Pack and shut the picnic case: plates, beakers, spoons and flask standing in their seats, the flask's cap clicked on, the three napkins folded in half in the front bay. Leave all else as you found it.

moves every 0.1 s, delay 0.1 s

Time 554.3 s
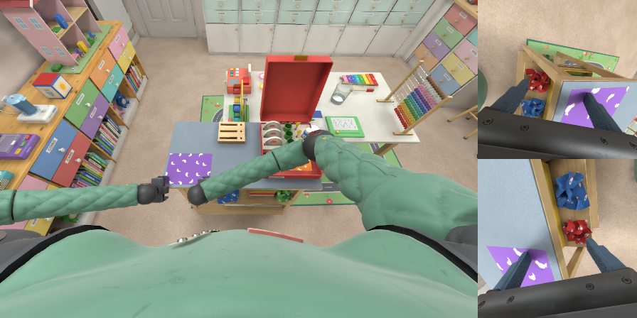C561 R462732334500587549500549413095e576639338 L409732335501588548501452588094e322603265 E500560

R501505495513500500500 L500505494514500500500
R501505495513500500500 L500505495513500500500
R501505495513500500500e485507494 L501504495513500500500
R501504495513500500500e484506494 L501504495513499500500
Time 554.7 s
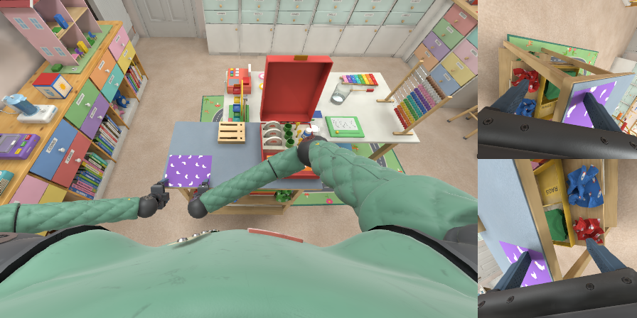C561 R462734333500576566500566424096e572643335 L409734333501576565501435576094e323608259 E500560

R501504495513500500500e485507493 L500504496513500500500
R501504495513500500500e485509492 L500504495513500500500
R501504496512500500500 L500503496513500500500
R501503497511500500500 L501503496511500500500
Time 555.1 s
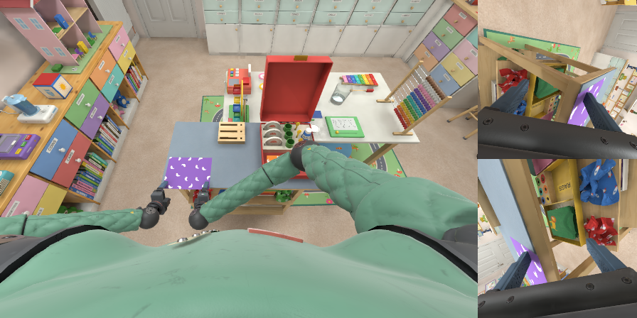C561 R462736331500561579500579439096e566646332 L409736331501562579500421562094e325613255 E500560

R501503497509500500500e494512488 L501502497509500500500e506511499
R501502497506500500500e500514486 L501501498507500500500
R501501497504500500500e502512487 L501501498505500500500
R501501499502500500500
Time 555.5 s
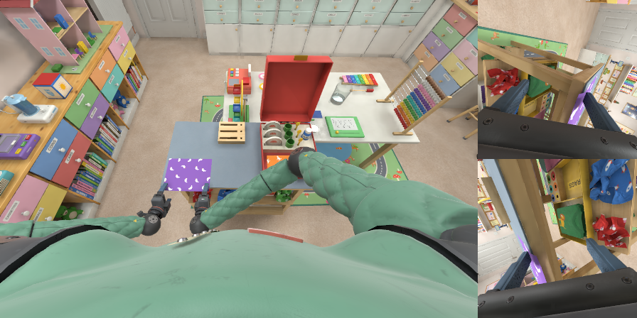C561 R462736330500550586500586450096e564651328 L409736331501551586500414551094e327618253 E500560

hold
hold
R501498499 L500497500
R501495500499500500491 L500495500500499501493
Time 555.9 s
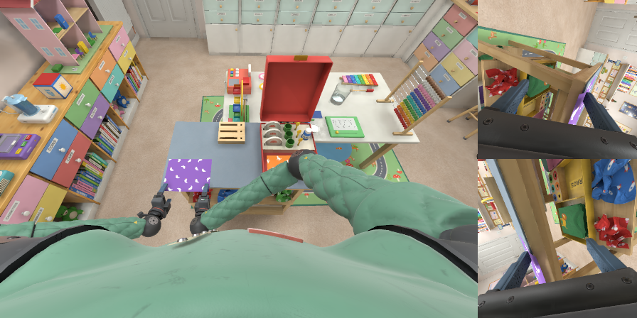C561 R462737330500549587500587451096e565652326 L409737330501550587500413550094e327618253 E500560

R501493501 L501492501
R501491501500500500481 L501491501500500500482
R501491500 L500491502
R501493500500500500488 L500492501500500500489
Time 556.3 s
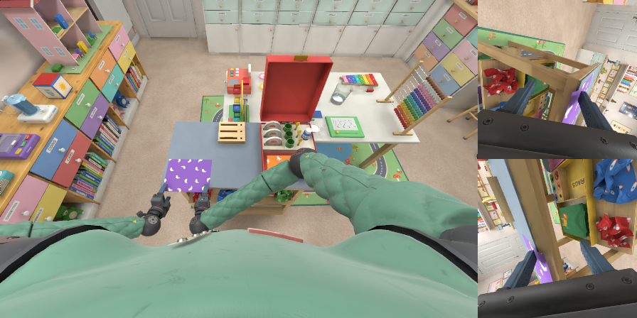C561 R462734331500549587500587451076e566651327 L409734331501550587500413550076e327617252 E500560

R500492502 L501492502
R500493502500500500489 L501493502500500500488
R501493501 L501493501
R501493501500500500489 L500493500500500500489
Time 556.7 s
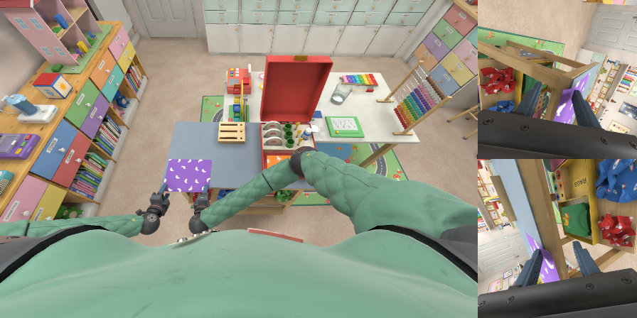C561 R462731331500549587500587451053e566650328 L409731332501550587500413550052e326616252 E500560

R501493501 L501493501
R501494501500500500490 L501493501500500500490
R501494501 L501494501
R501494501500500501492 L501494501500500500492
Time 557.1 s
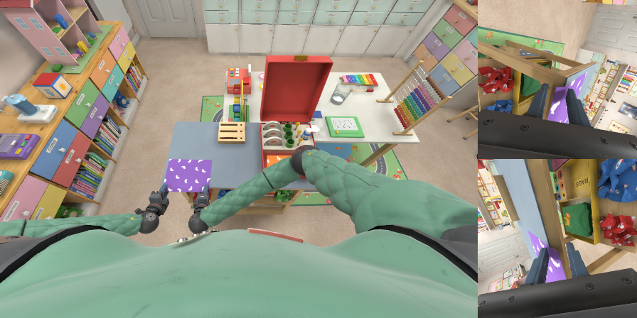C561 R462729332500550587500587450032e567649329 L409729332501550587500413550031e325614252 E500560

R501495501 L501495501
R501496501500500500494 L501496500500500501494
R501496500 L501496500
R501496499500500500495 L500496499500500500494
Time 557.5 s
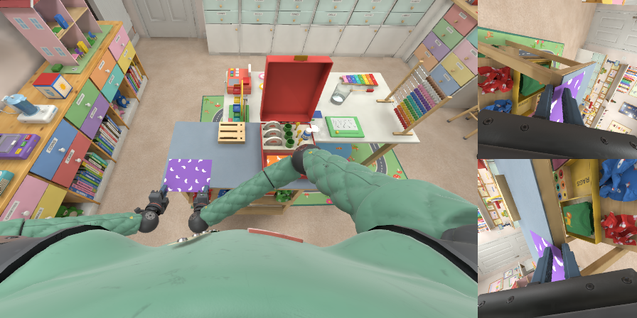C561 R462728333500550587500587450018e568649330 L409728333500550586501414550017e324613252 E500560

R501497498e495498503 L500496499
R500497498500500500496 L501496499500500500497
R500496499 L501496499
R501496499500500500495 L501496498501500500495
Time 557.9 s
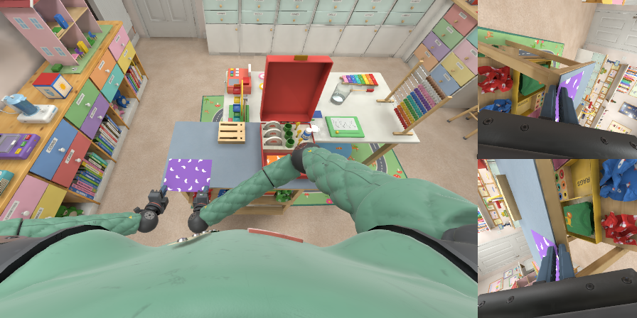C561 R462727333500550587500587450007e567648331 L409726333501550586500414550007e324612252 E500560

R501496499 L501496499501500500493
L501498498
R501498500
hold
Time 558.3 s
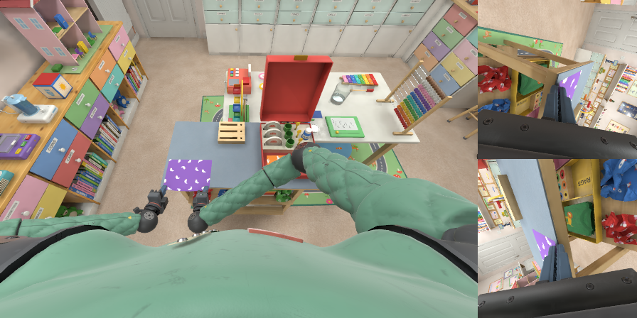C561 R462726333500550587500587450002e567648331 L409725333501549587500413549002e324612252 E500560

R501498499
hold
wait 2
R501496500 L501495500
R501492500 L501492500
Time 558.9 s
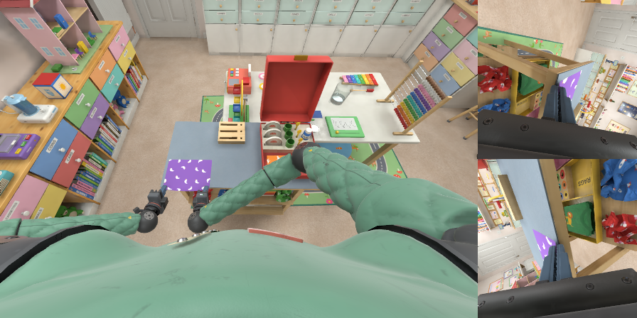C561 R462725333500550587500587450002e568647331 L409725333501550587500413550002e324612252 E500560

R501490500 L501490501
R501489500 L501489501
R500488501 L501488501
R500488502 L501488502
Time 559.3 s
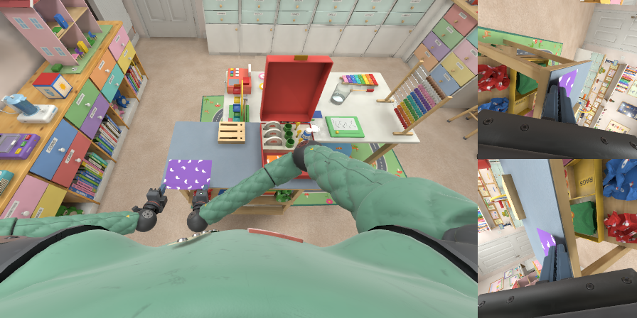C561 R462721333500550587500587450002e569646332 L409721333501550587500413550002e323610252 E500560

R501489503 L500488503499500500500
R501487504499500500500e500493507 L500487504498500500500
R500485505497500500500e501491508 L501485505497500500500
R500485506496501500500e503491507 L502484506497500500500
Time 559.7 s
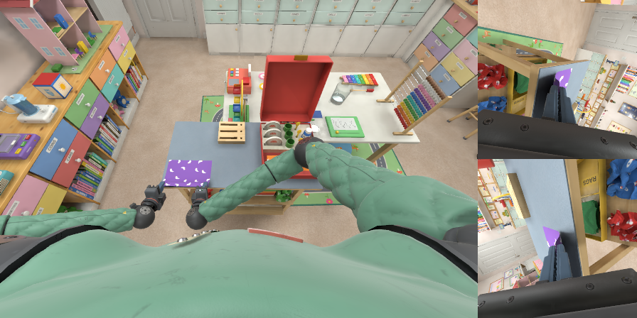C561 R462717335500551586500586449002e570644334 L409716335501552586500414552002e321606252 E500560

R501484506497500500500e504491507 L501484506497500500500
R501483507497500500500e505491508 L501483507497500500500
R501482508497500501500e505491508 L501482507497500501500
R501482507497500500500e505491508 L501482507496500500500
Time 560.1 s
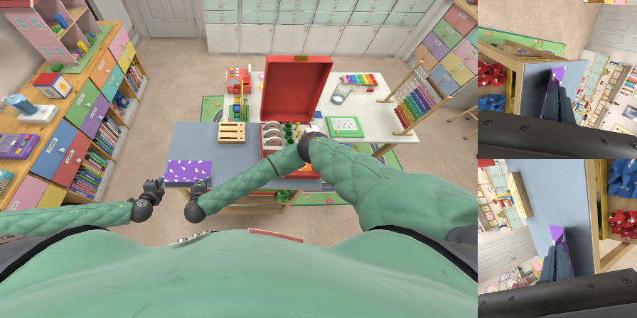C561 R462710338500555583500583445002e572641337 L409710338501556583500417556002e319602253 E500560

R502482507497500500500e504491508 L500482507496500500500
R501482507497500500500e503491507 L501482507497500500500
R501483507497500500500e503491507 L501482507497500500500
R501483507497500500500e503491506 L501482508497500500500
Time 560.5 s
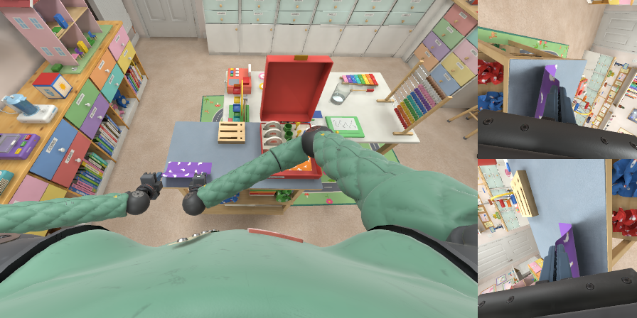C561 R462703341500559580500580441002e575637340 L409703341500560580500420560002e317597254 E500560

R501482507497500500500e504491507 L501482507497500500500
R501482507497500500500e503491507 L501482507497500500500
R501483507497500500500e503491506 L501483507497500500500
R501482507497500500500e503491506 L501483507497500501500
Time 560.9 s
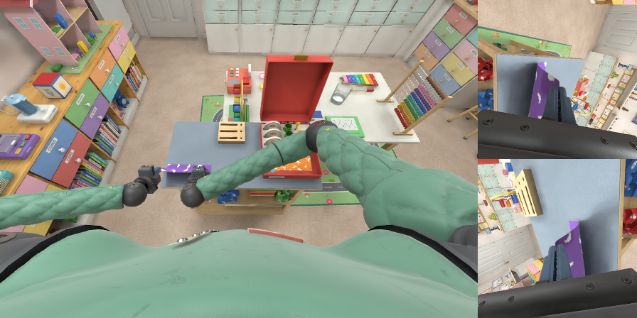C561 R462696344500563578500578437002e577633343 L409696345501564577500423564002e316592254 E500560

R501482507496500501500e503491506 L501482507496500501500
R501482507496500501500e503491506 L501482507496500500500
R501482507497500500500 L501481507497500500500
R501483507497500500500 L502482507497500500500
